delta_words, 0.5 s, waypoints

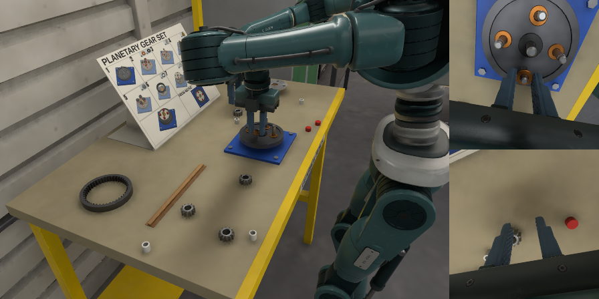R 14 517 1105, -1 100 1, 56 0 83, 33. L 69 491 839, 0 100 0, 90 0 -43, 22. Base. Camera 563, -2 55 83, 100 4 0

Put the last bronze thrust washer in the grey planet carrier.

R right 0 L down 13 tipaway 0 close 10 B500500500
